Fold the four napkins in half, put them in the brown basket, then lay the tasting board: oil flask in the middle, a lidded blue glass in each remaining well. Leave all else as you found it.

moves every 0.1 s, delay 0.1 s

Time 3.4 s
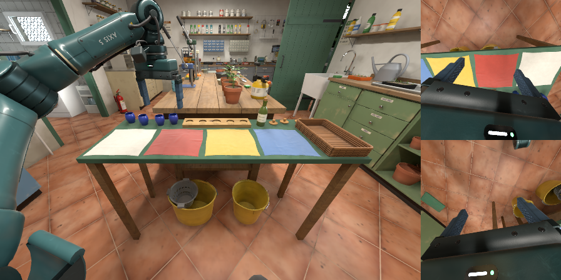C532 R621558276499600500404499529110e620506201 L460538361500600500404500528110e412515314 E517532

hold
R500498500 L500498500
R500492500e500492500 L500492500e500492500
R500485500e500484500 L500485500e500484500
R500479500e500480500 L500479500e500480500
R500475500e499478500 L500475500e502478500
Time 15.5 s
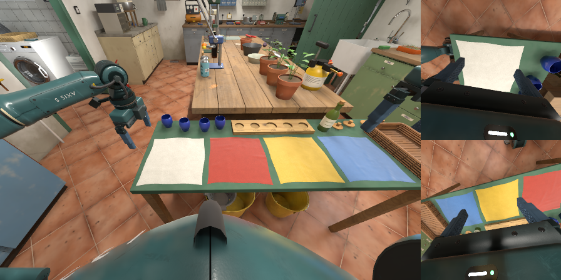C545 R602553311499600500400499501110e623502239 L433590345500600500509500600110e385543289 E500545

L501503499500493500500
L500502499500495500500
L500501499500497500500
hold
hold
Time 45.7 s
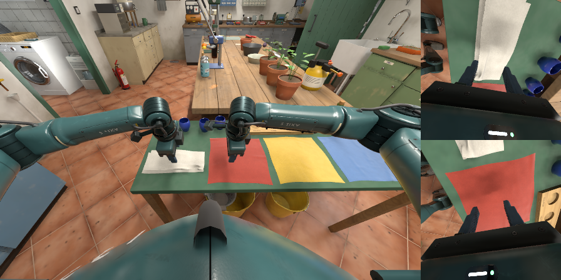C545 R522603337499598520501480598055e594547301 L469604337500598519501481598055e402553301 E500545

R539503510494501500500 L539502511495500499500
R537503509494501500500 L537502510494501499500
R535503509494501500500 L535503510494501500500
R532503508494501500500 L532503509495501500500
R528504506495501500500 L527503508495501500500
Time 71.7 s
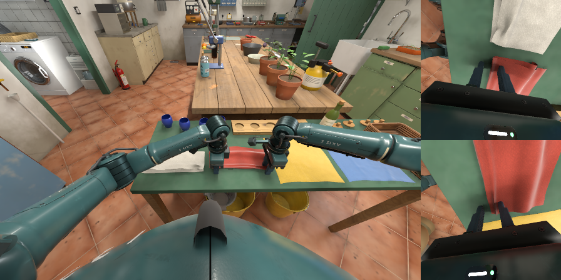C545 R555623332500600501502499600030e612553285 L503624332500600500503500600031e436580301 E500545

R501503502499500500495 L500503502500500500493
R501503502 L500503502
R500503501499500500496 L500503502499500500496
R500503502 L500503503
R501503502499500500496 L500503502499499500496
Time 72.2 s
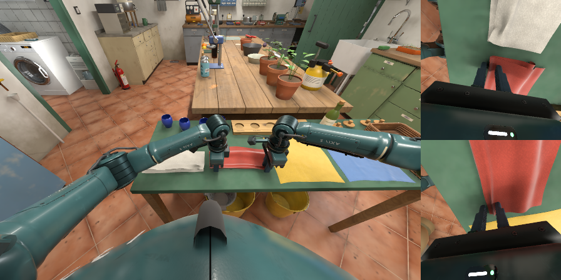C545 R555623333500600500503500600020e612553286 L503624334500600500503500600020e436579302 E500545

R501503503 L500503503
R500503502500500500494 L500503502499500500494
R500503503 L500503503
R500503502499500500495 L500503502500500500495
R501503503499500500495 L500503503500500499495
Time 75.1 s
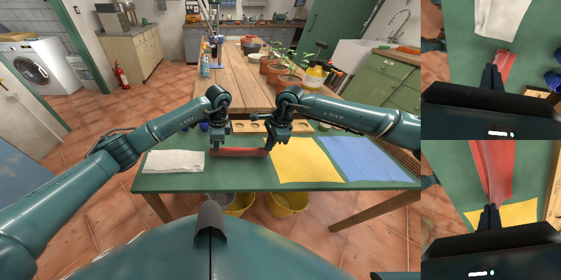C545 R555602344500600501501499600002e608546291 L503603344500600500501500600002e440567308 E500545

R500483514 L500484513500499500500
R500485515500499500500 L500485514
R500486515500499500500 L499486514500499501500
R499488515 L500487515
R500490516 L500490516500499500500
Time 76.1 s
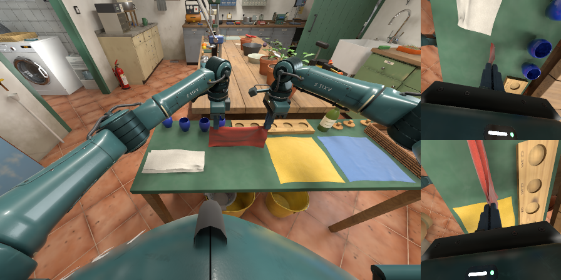C545 R555590361500600500499500600002e598541299 L503591361499600500498500600002e450553311 E500545

R499498508 L500499508
R500499505 L500499505
hold
R500500501
hold
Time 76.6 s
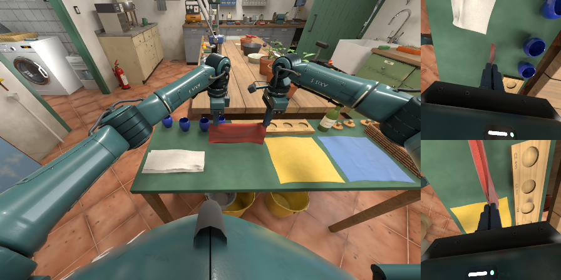C545 R555589364500600500499500600002e596540301 L503590363499600500498500600002e451551311 E500545

hold
hold
hold
hold
hold
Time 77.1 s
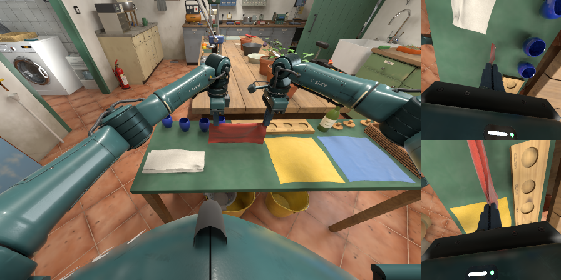C545 R555589364500600500499500600002e596540301 L503590363499600500498500600002e451551311 E500545

hold
hold
hold
R500500503 L500500503
R500500506 L500500507
R499500511500499500500 L501500511
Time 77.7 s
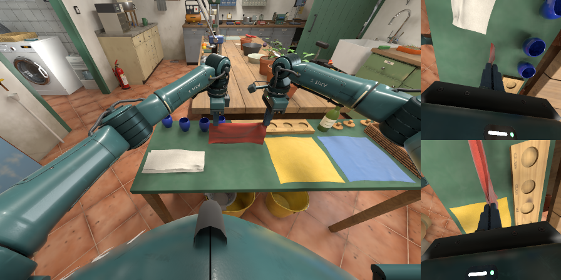C545 R555589365500600500499500600002e595540301 L503590364499600500498500600002e453550311 E500545

R500501514 L501500514
R499501515 L500500515
R499500515 L500500514
R500500511500500499500 L500500511501500499500
R500502507 L500502507
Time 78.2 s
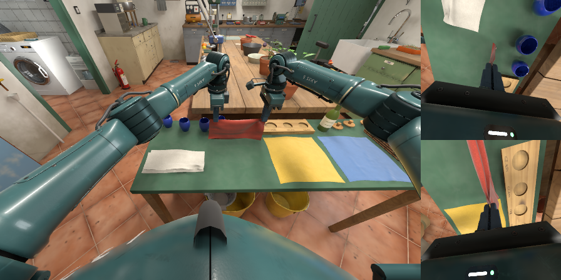C545 R555589372500600500498500600002e588540305 L503591372500600500498500600002e461544310 E500545

R500506502500500500500 L500506502
R500510497 L501509498
R500512493 L500511494
R500511491501500500500 L499511491
R500508489502500500500 L499509489501500500500
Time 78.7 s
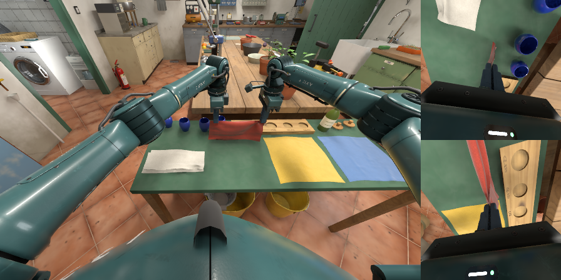C545 R554594370500600500498500600002e590542304 L503595370500600501498499600002e458549310 E500545

R501507487502500500500 L500507487502500500500
R500506486 L501506486502500500500
R500504486502500501500 L500505485502500500500
R500503486 L500504485
R501503486502500500500 L500503486501500500500
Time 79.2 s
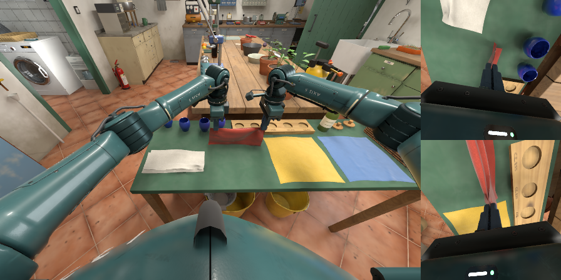C545 R555597364500600504498496600002e598544299 L503598363500600505498495600002e448556310 E500545

R500503486502500500500 L500503487502500500500
R500503486502500500500 L500503486502500500500
R500503486 L500503486502500500500
R500503486502500500500 L500503486502500500500
R500504487503500500500e512498491 L500504486502500500500e493512496
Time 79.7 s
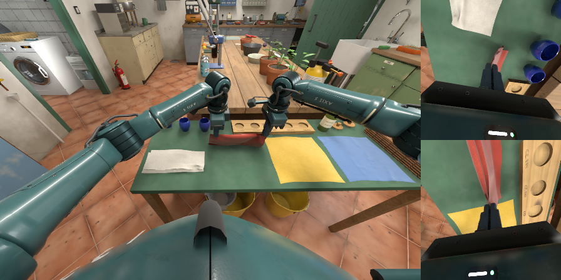C545 R555599356500600508498492600002e604545294 L503600355500600509499491600002e442562309 E500545

R501504487503500500500 L501504487503500500500
R500504487504500500500 L500505487504500500500
R500506487504500501500 L500506488504500500500
R500506488504500501500 L500507488504500500500
R500507488504500500500 L500507488504500500500
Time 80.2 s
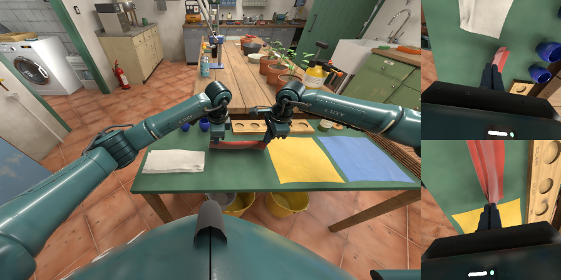C545 R555602349500599515499485599002e611545289 L503603348500599516498484599002e438567307 E500545

R500508488504500500500 L500507488504500500500
R500508490504500500500 L500508489504500500500
R500508490504500500500 L500509490504500501500
R500509489504500500500 L500509490504500501500
R501510489505500500500 L501510490505500500500
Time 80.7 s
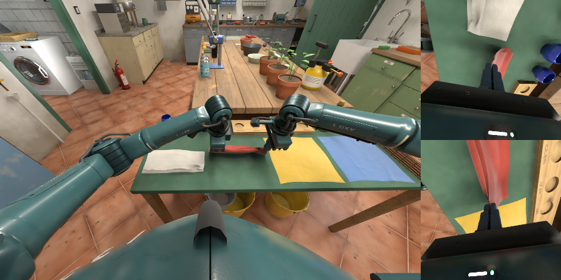C545 R555606343500597523499477597002e615547284 L503607342499597524499476597002e434572305 E500545

R500510491505500500500 L500510491505500500500
R500510491504500500500 L500511491504500500500
R500510491504499500500 L500511491504500500500
R500511491504499500500 L500511491504500500500
R500511492505500501500 L500510493504500500500
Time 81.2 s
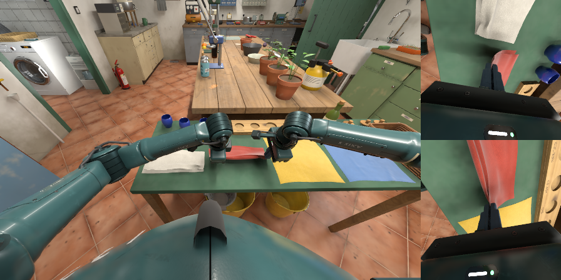C545 R555612337500595531498469595002e618550279 L503613337500595532499468595002e432576303 E500545

R500511493505500501500 L500511493504500500500
R500511493504500500500 L500511493504500500500
R500510494503500500500 L500510495504500500500
R500508495503500500500 L500509495503500500500
R500506497 L500506497502500500500
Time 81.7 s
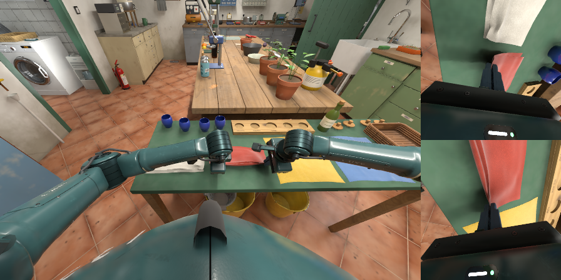C545 R555618334499592539498461592002e619553276 L503619333500592539499461592002e430580300 E500545

R500504498501500500500 L500503498
hold
L500501500
hold
hold
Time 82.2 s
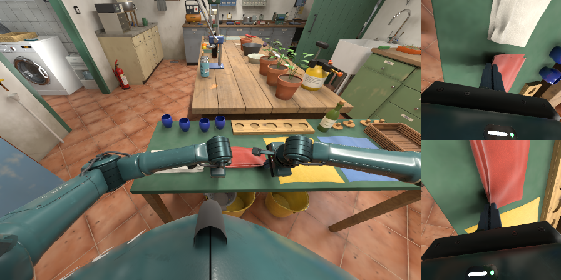C545 R555619333500592540498460591002e620553275 L503620333500591541499459591002e430580300 E500545

R500500500500500500518 L500500500500500500518
hold
hold
hold
L500499499
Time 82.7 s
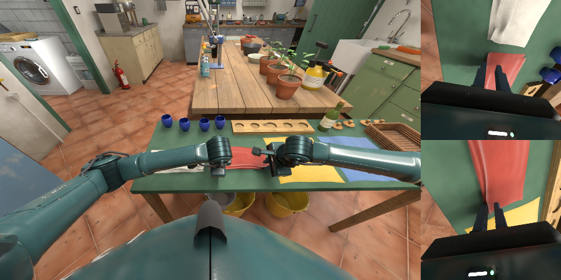C545 R555619333500592540498460592020e620553275 L503620333500591541499459591020e430580300 E500545

R500498499 L500497498
R500495497 L500495497
R500490494 L500491494e502502499
R501486492 L500487492e503503499
R500484492 L500484492e503501500
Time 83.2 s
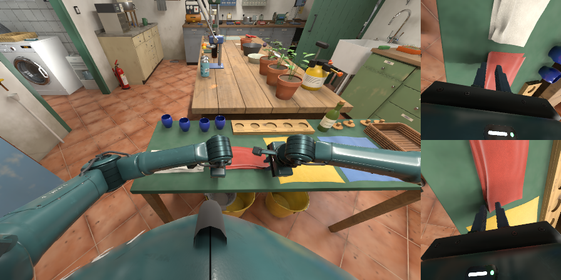C545 R555616331500592540498460591020e621552274 L503617331500591541499459591020e430581300 E500545

R500483493500500500503 L500483493500500500503e504499501
R500483496499500500500 L500483496499500500500
R500484499497500500508 L500483499497500500509
R500485503494501500500 L500484502494500500500
R500485506492501499507 L499485506493500501507
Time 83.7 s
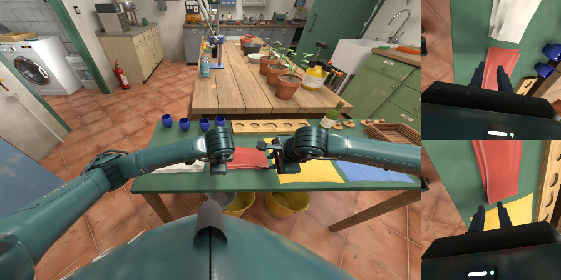C545 R555606329500593536499464593031e621548274 L503607329500593536498464593031e432579301 E500545

R500487509492500500500 L499487509492500501500
R500490510492500500500 L499490511492500500500
R500494511492501500500e492493513 L499494512492501500500
R500498511492501500500 L499498512492501500500
R500500512491501500500 L500500514491501500500
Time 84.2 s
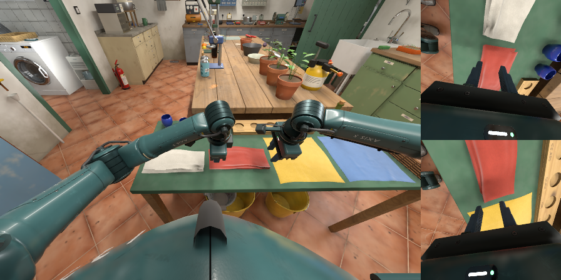C545 R555601335500598521500479598038e617545281 L503602334499598521499479598038e435574304 E500545

R500501513491501500503 L500500515491502500503
R500501515491502500500 L500500517492502500500
R499500515492502500500 L499500517492501500500
R500500514493501500500 L500500516493501500500
R500501513494501500500 L500500515494501500500
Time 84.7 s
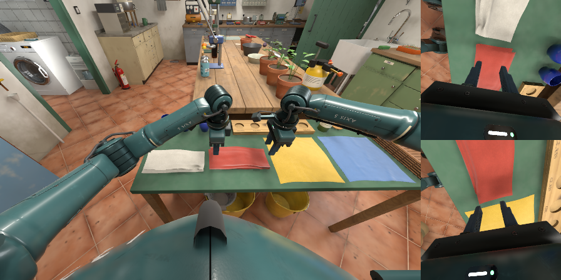C545 R555601342500600506502494600041e610545289 L503602342500600506502494600041e440569306 E500545

R500500510496501500500 L500500511496501500500
R500500506498500500500 L499500507498501500500
R500500502499500500500
hold
hold
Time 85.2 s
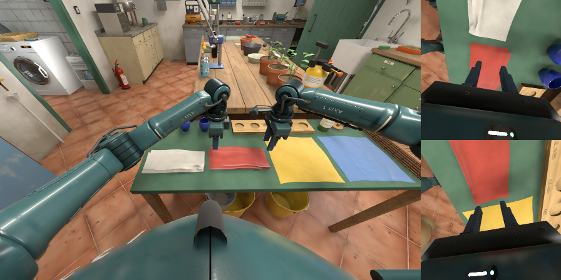C545 R555601345500600500503500600041e608545292 L502602347500600500504500600041e442567307 E500545

B500499500
B500497500
B500495500
B500493500
B500490500
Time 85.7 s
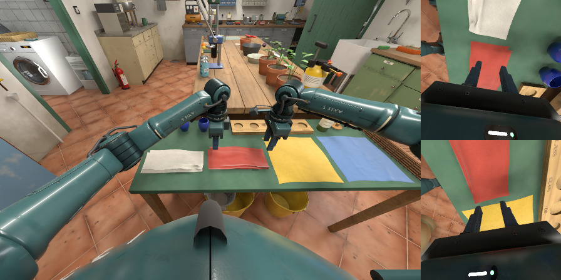C545 R555601345500600500503500600041e608545291 L502602347500600501503499600041e442567307 E500545

B500487500
B500485500
B500483500
B500481500
B501478500
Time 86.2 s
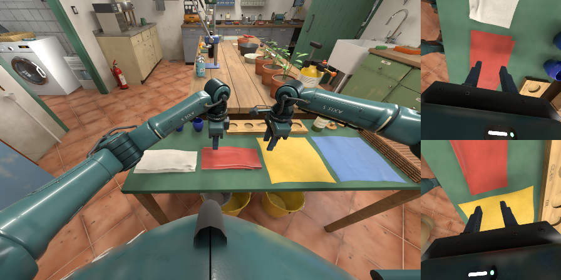C545 R555601345500600500503500600041e608545291 L502602347500600501503499600041e442567307 E500545

B501476500
B500474500
B500473500
B500471500
B500469500
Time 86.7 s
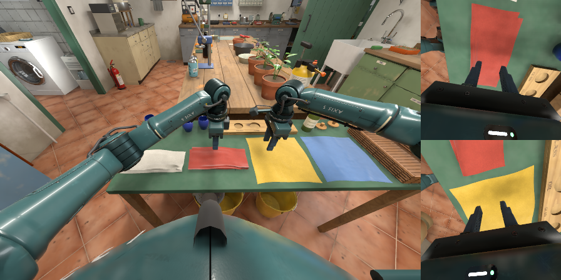C545 R555601345500600500503500600041e608545292 L502602347500600501503499600041e442567307 E500545

B500467500
B501466500
B501465500
B501464500
B500462500
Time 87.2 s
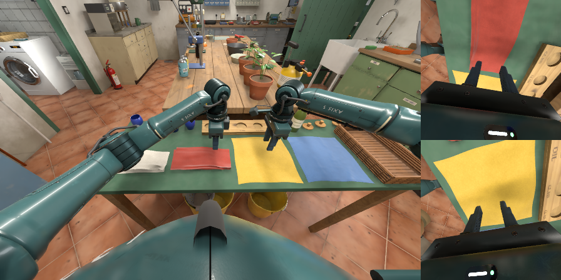C545 R555601345500600500503500600041e608545291 L502602347500600501503499600041e442567307 E500545

B500462500
B500461500
B501461500
B501461500
B501460500
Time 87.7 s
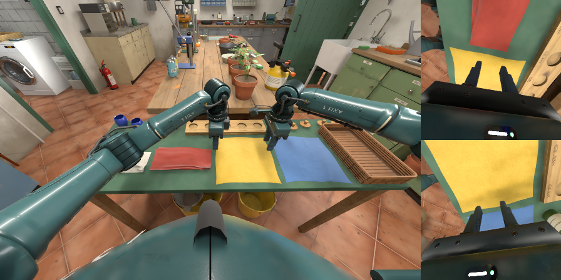C545 R555601345500600500503500600041e608545291 L502602347500600501503499600041e442567307 E500545

B500461500
B500461500
L500500500 B500461500
B501462500
B501463500
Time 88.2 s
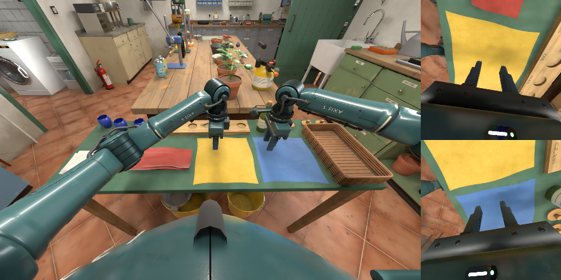C545 R555601345500600500503500600041e608545292 L502602347499600501503499600041e442567307 E500545

B500463500
B500464500
B501466500
B501467500
B500469500
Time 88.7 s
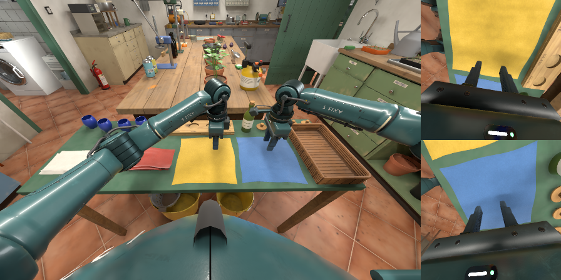C545 R555601345500600500503500600041e608545291 L502602347500600501503499600041e442567307 E500545

B500470500
B500472500
B500474501
B501476500
B501477500
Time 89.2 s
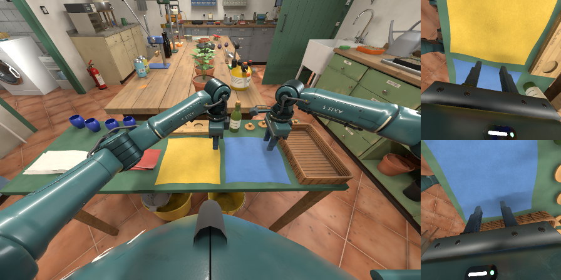C545 R555601345500600500503500600041e608545292 L502602347500600501503499600041e442567307 E500545

B500479500
B500482500
B500485500
B500487500
B500489500
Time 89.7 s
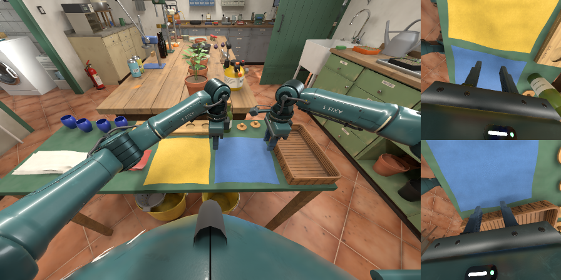C545 R555601345500600500503500600041e608545291 L502602347500600501503499600041e442567307 E500545

B500491500
B500494500
B500497500
hold
hold
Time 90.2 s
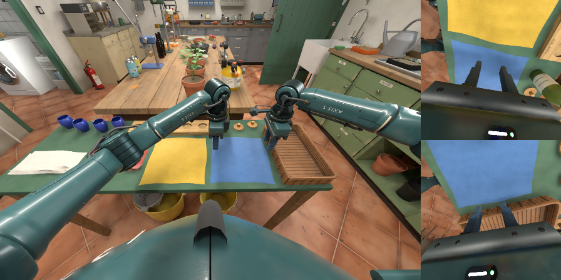C545 R555601345500600500503500600041e608545291 L502602347500600501503499600041e442567307 E500545

R500503500 L500503500
R501507500 L500507500
R501513500 L501513501
R502516500 L501516501
R502518500 L501518500
R502518500 L501518501
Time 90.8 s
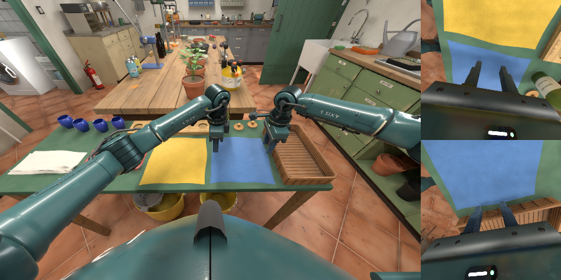C545 R555607345500600500503500600041e608548291 L503608347499600501504499600041e442570306 E500545

R501518500 L501518501
R501518500 L501518501
R502518500 L501518500
R502517500 L501517500499500499500
R501514500 L501513501
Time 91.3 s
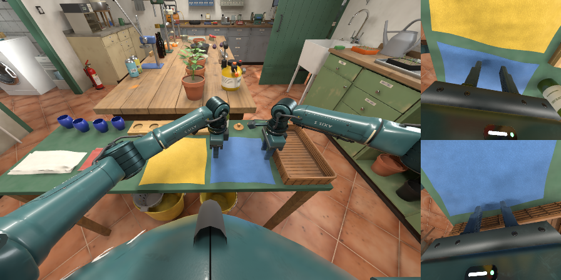C545 R556617345500600500503500600041e607552291 L503618347500600500504500600041e443574304 E500545

R501509500 L501509501500500500500
R501504500 L500504500
hold
L500500500
hold
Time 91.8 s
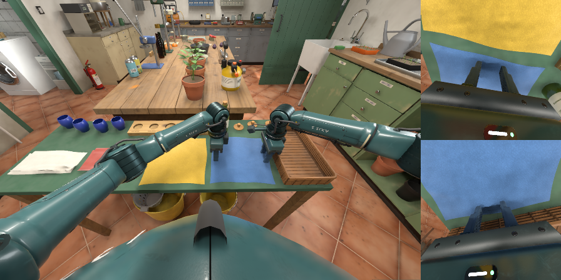C545 R557621345500600500503500600041e607553291 L503622347500600500504500600041e443575304 E500545

hold
R500501500 L500501500
R500503500 L500503500
R500504500 L500504500
R500503500 L500503500
R500503500 L500503500
R500503500 L500503500
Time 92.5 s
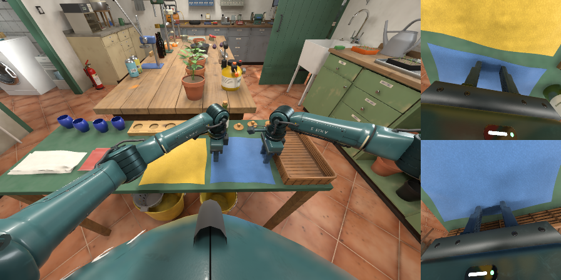C545 R557623345500600500503500600041e607554291 L503623347500600500504500600041e443575304 E500545

R500503500 L500504500
R500503500 L500504500
R500504500500500500497 L500503500
R500504500500500500496 L500504500500500500497
L500504500500500500496
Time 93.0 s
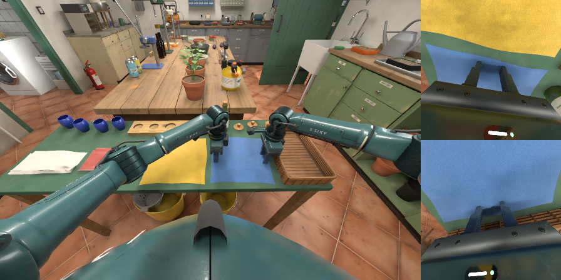C545 R557623346500600500503500600037e607554291 L504624348500600500504500600039e443576304 E500545

R500504501500500500503
L500504501500500500503
R500503500500500500490 L500504501500500500494
R500503499500500500490 L500504500499500500490
R500503500500500500490
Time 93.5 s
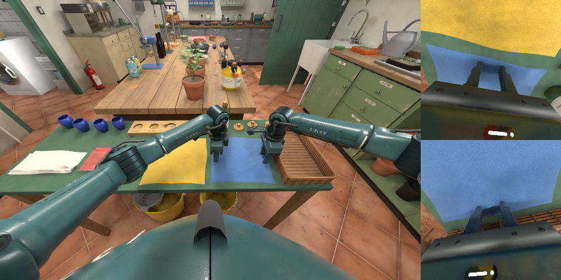C545 R557623346500600500503500600031e607554291 L504624348500600500504500600030e443575304 E500545

R500504501500500500503 L499504500500500500503
R500503500500500500495 L499504499500500500495
hold
hold
R500504501
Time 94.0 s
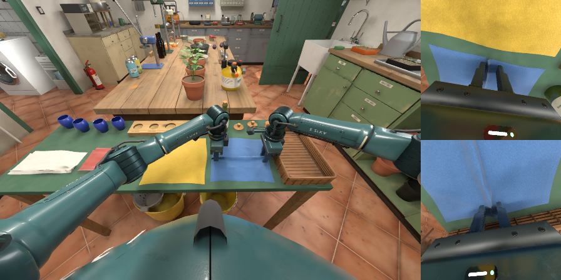C545 R557623346500600500503500600025e607554291 L504624348500600500504500600026e443576304 E500545

R500504501500500500492 L499504501500500500490
L499504501500500500490
R500503500 L499504500499500500503
hold
R500504500500500500493 L500504500500499500495
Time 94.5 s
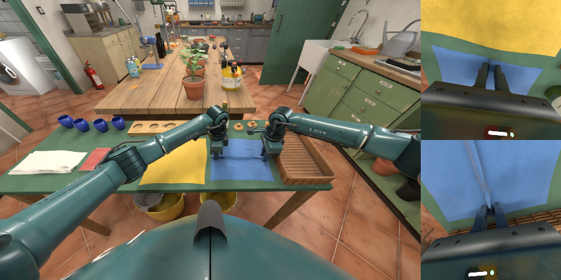C545 R557623346500600500503500600018e606554291 L504624347500600500504500600019e443575304 E500545

L499504501500499500490
L499504501500500500495
L500504500499500500503
R501503500500500500494 L500504500499500500495
R501503500500500500494 L499504500500500500494
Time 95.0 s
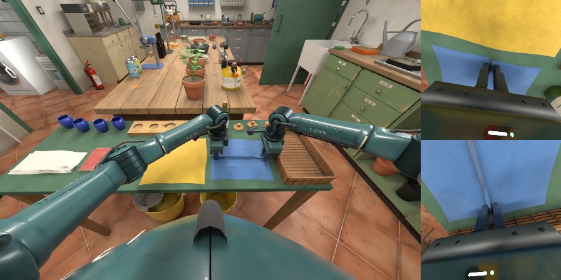C545 R557623346500600500503500600003e607554291 L504624348500600500503500600009e443575304 E500545

hold
L499504499499500501495
R500504500
hold
hold
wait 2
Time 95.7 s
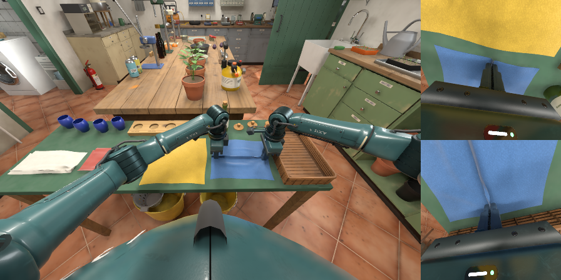C545 R557623346500600500504500600002e606554291 L504624348500600501503499600002e443575304 E500545

R501503500
hold
hold
R500504500
hold
L499505499
hold
hold
L499504499
hold
hold
R501503500
hold
L499505499
R500504500
L499504499
hold
hold
hold
R501503500
hold
hold
hold
R500504500
hold
hold
L499505499
hold
hold
L499504499
R501503500
hold
hold
R500504500
hold
hold
hold
L499505499
R501503500
L499504499
R500504500
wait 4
R501503500 L499505499
hold
hold
L499504499
hold
hold
R500502500 L499503499
R500500500 L499501499
R500496500 L499497499
R500491500 L499492499
R500487501 L500487500
R500485501 L500485501
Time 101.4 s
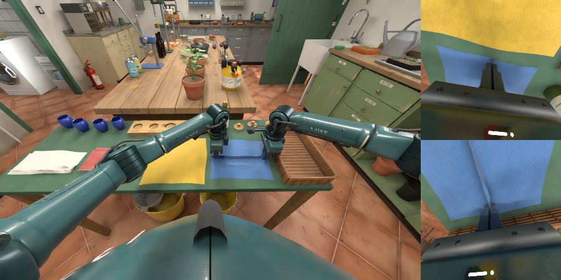C545 R557620345500600500503500600002e607553291 L503622347500600500503500600002e443574304 E500545

R500483501 L500483501
R500482501 L500482500
R500482501 L500481501
R500482501 L500481501
R500481502 L501481501
